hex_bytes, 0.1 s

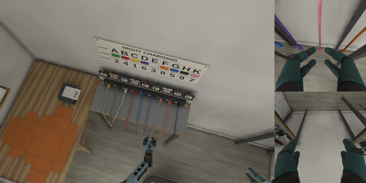R 653 1171 -60, 16 82 55, -96 0 28, 112, tips 19 -66 131, 19 66 131, -19 66 131, -19 -66 131. L 99 1737 189, 11 63 77, 99 1 -15, 21, tips 19 19 131, 19 -19 131, -19 -19 131, -19 20 131. Base. Camera 2227, 0 94 33, 100 0 0

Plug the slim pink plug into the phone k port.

800800800800800800000800800800800800800800800800800800800800800800800800800E188007E68008008168008008158008007EB800800800800
